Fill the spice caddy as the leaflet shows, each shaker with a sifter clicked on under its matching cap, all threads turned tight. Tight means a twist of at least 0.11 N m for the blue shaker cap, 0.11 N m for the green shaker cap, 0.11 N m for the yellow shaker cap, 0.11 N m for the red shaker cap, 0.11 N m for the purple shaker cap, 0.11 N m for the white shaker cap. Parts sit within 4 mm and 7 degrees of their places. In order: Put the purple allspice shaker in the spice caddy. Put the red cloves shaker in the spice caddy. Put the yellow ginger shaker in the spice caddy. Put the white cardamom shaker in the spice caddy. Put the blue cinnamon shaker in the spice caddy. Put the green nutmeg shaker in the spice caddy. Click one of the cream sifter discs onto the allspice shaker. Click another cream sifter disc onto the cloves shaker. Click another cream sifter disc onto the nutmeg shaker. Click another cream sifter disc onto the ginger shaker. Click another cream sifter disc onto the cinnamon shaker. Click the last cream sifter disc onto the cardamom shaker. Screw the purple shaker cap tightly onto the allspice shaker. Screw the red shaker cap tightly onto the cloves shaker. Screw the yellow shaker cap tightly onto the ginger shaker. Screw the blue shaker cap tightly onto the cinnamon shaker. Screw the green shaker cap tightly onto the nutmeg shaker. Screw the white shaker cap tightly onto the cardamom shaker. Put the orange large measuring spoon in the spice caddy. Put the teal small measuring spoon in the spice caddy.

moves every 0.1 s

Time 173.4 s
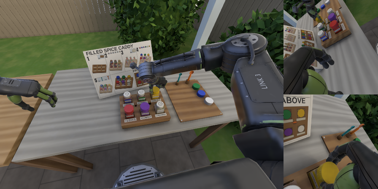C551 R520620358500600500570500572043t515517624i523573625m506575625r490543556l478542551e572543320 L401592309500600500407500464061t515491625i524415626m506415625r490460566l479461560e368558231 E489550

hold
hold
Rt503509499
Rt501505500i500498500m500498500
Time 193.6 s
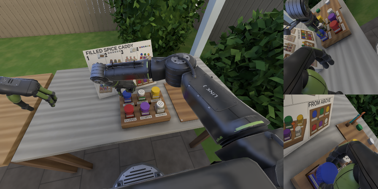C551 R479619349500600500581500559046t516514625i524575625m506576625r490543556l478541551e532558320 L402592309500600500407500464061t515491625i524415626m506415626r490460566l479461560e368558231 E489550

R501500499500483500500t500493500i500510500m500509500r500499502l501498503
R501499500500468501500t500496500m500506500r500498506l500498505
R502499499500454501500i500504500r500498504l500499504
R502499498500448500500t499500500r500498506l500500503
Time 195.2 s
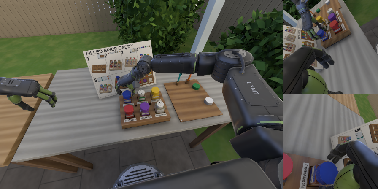C551 R478619349500600500401501514060t515509625i524584626m506584625r490540566l478539560e571556321 L401592308500600500407500464061t515491625i524415626m506415626r490460566l479461560e368558230 E489550

R501499498500460501500e481541500
R501498499500455501500
R501500499500451500500
R500499499500450501500
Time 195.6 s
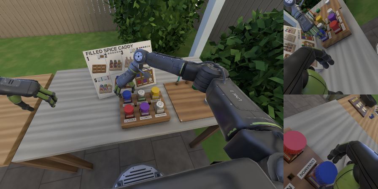C551 R478620349500600500412500452060t515509625i524584626m506584625r490540566l478539560e559568322 L401592308500600500407500464061t515491625i524415626m506415625r490460566l479461560e368558230 E489550

R501499498500466501500
R502498498500486500500
hold
hold
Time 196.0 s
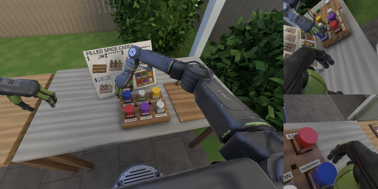C551 R478620348500600499431499428060t515509625i524584626m506584625r490540566l478539560e550568322 L402592308500600500407500464061t515491625i524415626m506415625r490460566l479461560e368558230 E489550

hold
hold
R501500500
R502500500
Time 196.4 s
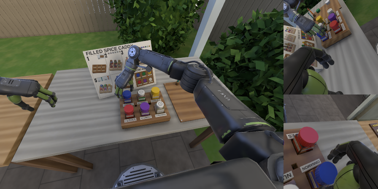C551 R478620349500600499431499428060t515509625i524584626m506584625r490540566l478539560e550568322 L401592308500600500407500464061t515491625i524415626m506415625r490460566l479461560e368558230 E489550

hold
hold
hold
hold
R501500499t500505500i500495500m500495500
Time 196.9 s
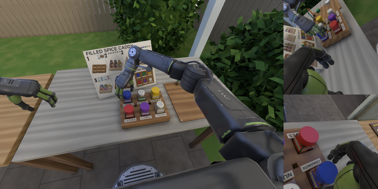C551 R479620349500600499431499428060t515509625i524584626m506584625r490540566l478539560e550568322 L401592308500600500407500464061t515491625i524415626m506415626r490460566l479461560e368558230 E489550

hold
Ri500495500m500495500
Rt500504500i500495500m500495500
Rt500504500i500495500m500495500
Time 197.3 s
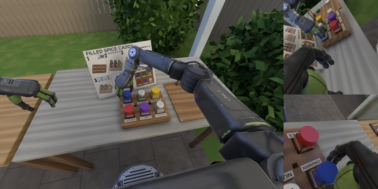C551 R479620349500600499431499428048t515515625i524577626m506577626r490540566l478539560e550568322 L401592308500600500407500464061t515491625i524415626m506415625r490460566l479461560e368558230 E489550

Rt500504500i500495500m500495500
Rt500504500i500494500m500495500
R501499499501503500500i500498499m500498499
R501500499501516500500t501510498i500496499m500496498r500500498l501501498
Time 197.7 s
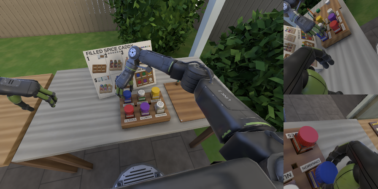C551 R478620349500600500428500431044t515515625i524574625m506574625r490540566l478539560e550568322 L401592308500600500407500464061t515491625i524415626m506415625r490460566l479461560e368558230 E489550

R502500500500531500500t501517497i499494499m500494498r500500497
R502499500500541500500t502518497i499492499m500493498l501500497
R502499499500546500500t501518497i499490499m500491498r500500497l500500497e540494497
R501500499500545500500r500500497
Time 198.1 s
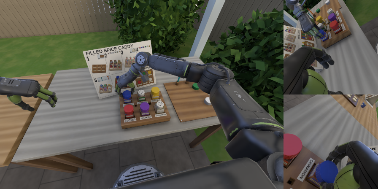C551 R478620349500600500401500485042t515518624i524575626m506574625r490540562l479539556e566568321 L401592308500600500407500464061t515491625i524415626m506415625r490460566l479461560e368558230 E489550

R501500499500541500500i499490498r500500497l500500498
R501500499500537500500r500500497l501501498
R501500499500537500500
R501500499500538499500t502518497r500501497l500501498e502495500
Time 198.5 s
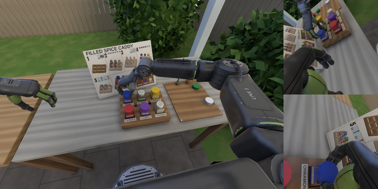C551 R478620349500600500408500540042t514517624i524574625m506574625r490540559l479540554e574563320 L401592309500600500407500464061t515491625i524415626m506415625r490460566l479461560e368558230 E489550

R501500499500538499500
R501500500500542500500t503518497l500500498
R501500500500546500500
R502499500500549500500r499501499l500501499
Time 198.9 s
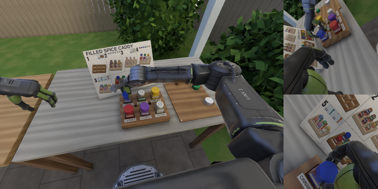C551 R478621349500600499449500586042t515517624i524574625m506574625r490541557l479541552e570565321 L401593309500600500407500464061t515491625i524415626m506415625r490460566l479461560e368558231 E489550

R501499500500553499500e461506505
R501499500500555499500
R501499500501555499500r500501499
R502499499500555499500e448506497
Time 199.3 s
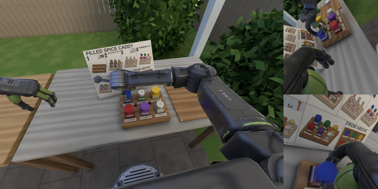C551 R479620349499600500526501597042t513517624i524574625m506574625r490542557l478542551e553568322 L401592309500600500407500464061t515491625i524415626m506415626r490460566l479461560e368558231 E489550

R502499499500555498500e447492496
R502499499500549498500e454483495
R502499499500538499500t507518497r500501499l500500499e466483495
R502498499500524500500t512519497m499490497e479489496
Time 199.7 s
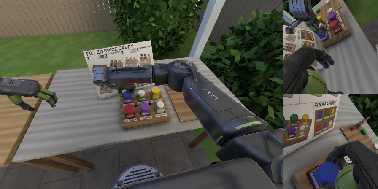C551 R479621349500600500577500563041t509517624i525572625m507574625r490543556l478542551e535563320 L402593309500600500407500464061t515491625i524415626m506415625r490460566l479461560e368558231 E489550

hold
R503498499500503500500t513519497i497493499
hold
Rt512518497m499491498
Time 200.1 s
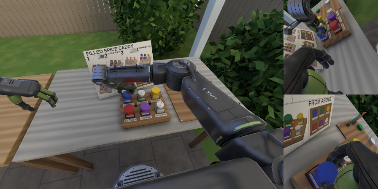C551 R479621349500600500580500560042t512517624i524573625m506573625r490543556l478542551e533563320 L402593309500600500407500464061t515491625i524415626m506415625r490460566l479461560e368558231 E489550

Rt505509499i500496499m500496499
R500498501t498500500i501499500m500501500e496494499
Rt498498500i501502500m500503500e495491500 Le501503503
R500497500500501500500t499496500i501504500m500505500
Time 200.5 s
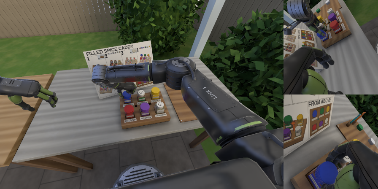C551 R479621349500600500581500559045t510515624i525575625m506575625r490543555l478542551e533560320 L402593309500600500407500464061t515491625i524415626m506415625r490460566l479461560e368558231 E489550

R501496499t501490500i500513500m500512500r500498502l500499502e498494499
R501491499t503487500i499514500m500514500r500499504l500499503 Le500500501
R502488499t504492500m500510500r500497505l501498506e499489500
R502485498t503497500i499504500r500499506l501499504e499486500 Le500504501
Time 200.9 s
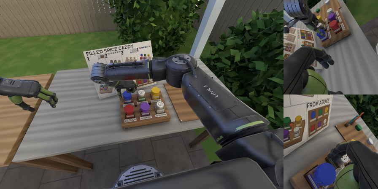C551 R479618349500600500581500559070t513504625i524588625m506588625r490541560l478540555e533559320 L402593308500600500407500464061t515491625i524415626m506415625r490460566l479461560e368559230 E489550

R510482495500498500500t502501500
R524492487499496500500r500500504l500500502
R538494489500493500500r500500502
R549498495500489500500r500500502l500500502
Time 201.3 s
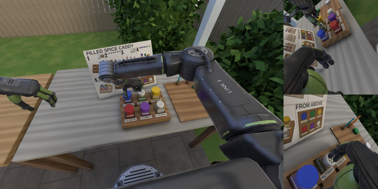C551 R491613346500600500576500565069t515505625i524589626m506589625r490540564l478540557e544553322 L402592309500600500407500464061t515491625i524415626m506415626r490460566l479461560e368558231 E489550

R554499501500487500500r500500502e559490502
R555499505500487500500l501500501
R554500506499488500500l501500501
R553499508499488500500
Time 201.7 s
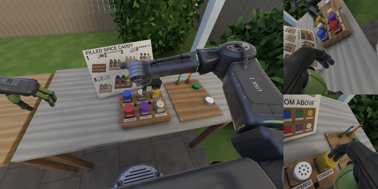C551 R513613348500600500562500579069t515505625i524589626m506589625r490540566l479540559e569549322 L401591308500600500407500464061t515491625i524415626m506415625r490460566l479461560e368558231 E489550

R553500510500487499500l500499501e557495483
R553501511500487500500e555494478
R552501511500488500500e553496474
R552501511500488500500e550501470
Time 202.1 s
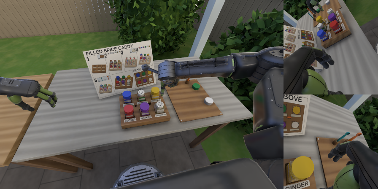C551 R535614354500600500546500589069t515505625i524589626m506589625r490540566l479539560e594549312 L401593309500600500407500464061t515491625i524415626m506415626r490460566l479461560e368559230 E489550

R552500513500487500500e548501466
R552501514500487500500e543504464
R552501515500487500500e537504464
R552501516501487500500e531504465
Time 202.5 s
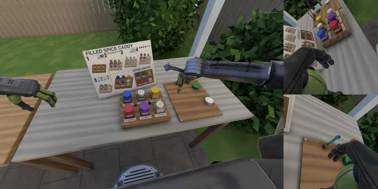C551 R558615360500600500527500596069t515505625i524589626m506589625r490540566l479539560e612549297 L401592309500600500407500464061t515491625i524415626m506415625r490460566l479461560e367558231 E489550

R551501516501487500500
R550502517500488500500
R550501519500488500500
R549502520501487500500
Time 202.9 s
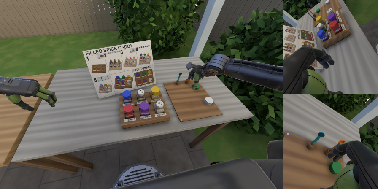C551 R579615369500600500509500600069t515505625i524589626m506589625r490540566l479539560e622551285 L401592309500600500407500464061t515491625i524415626m506415625r490460566l479461560e367558231 E489550

R547502523501487500500
R546503525500487500500
R536509526500489500500e493499511
R522519524501492500500
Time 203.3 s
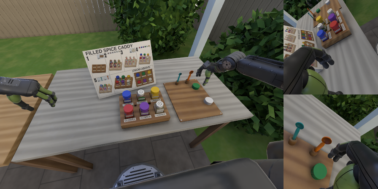C551 R596619380500600500492500600069t515505625i524589626m506589625r490540566l479539560e622552284 L401592309500600500407500464061t515491625i524415626m506415625r490460566l479461560e367559231 E489550

R510525516501495499500
R504527505
R500519499
hold
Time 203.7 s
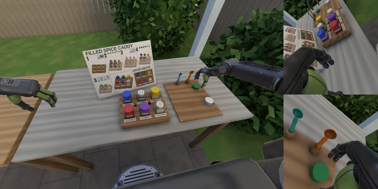C551 R598629383500600500489500599069t515505625i524589626m506589625r490540566l479539560e619555289 L401592308500600500407500464061t515491625i524415626m506415626r490460566l479461560e367558230 E489550

hold
R500499499
hold
hold
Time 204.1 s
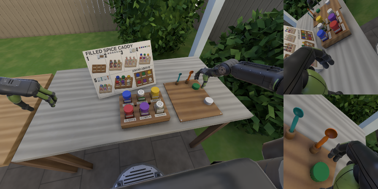C551 R598629383500600500489500599069t515505625i524589626m506589625r490540566l479539560e619555289 L401592309500600500407500464061t515491625i524415626m506415626r490460566l479461560e367558231 E489550

hold
hold
R499497498
hold
hold
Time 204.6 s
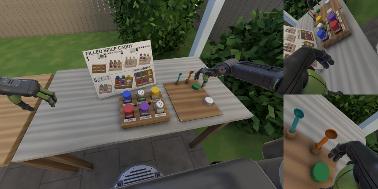C551 R598629383500600500489500599069t515505625i524589626m506589625r490540566l479539560e619555289 L401592309500600500407500464061t515491625i524415626m506415625r490460566l479461560e367558231 E489550

hold
R499505502t500504500i500496500m500495500
R498511505501500501500
R498515504t500504500i500496500m500495500
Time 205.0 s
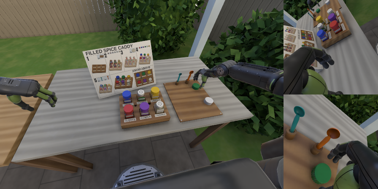C551 R597632384500600501489499599063t515508625i524585626m506584625r490540566l479539560e618556291 L401592309500600500407500464061t515491625i524415626m506415626r490460566l479461560e367558231 E489550

R499516501t500504500i500495500m500495500
R499514499t500504500i500495500m500495500
R500512498t500504500i500495500m500495500
R500507498t500504500i500495500m500495500
